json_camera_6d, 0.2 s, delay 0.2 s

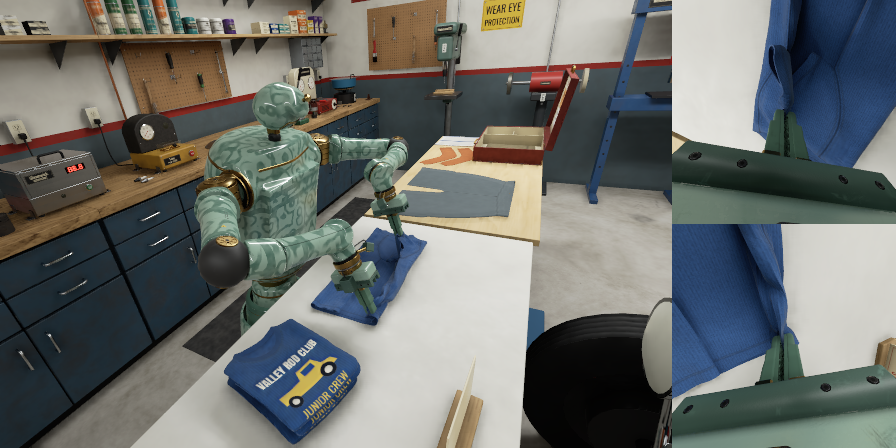R 87 215 871, 42 88 23, 77 -21 -60, 3. L 207 25 1130, 35 89 28, -81 14 58, 3. Base. Camera 631, -8 -89 -45
{"right": {"position": [0.087, 0.215, 0.871], "rotation": [0.480, -0.433, 0.764, 0.769, -0.212, -0.603], "gripper": 0.003}, "left": {"position": [0.207, 0.025, 1.130], "rotation": [-0.476, 0.429, -0.768, -0.806, 0.135, 0.576], "gripper": 0.003}, "base": [0.000, 0.000, 0.000]}

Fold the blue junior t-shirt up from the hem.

{"right": {"position": [0.082, 0.220, 0.877], "rotation": [0.480, -0.430, 0.765, 0.733, -0.283, -0.619], "gripper": 0.000}, "left": {"position": [0.191, 0.043, 1.151], "rotation": [-0.475, 0.430, -0.767, -0.781, 0.195, 0.593], "gripper": 0.000}, "base": [0.000, 0.000, 0.000]}
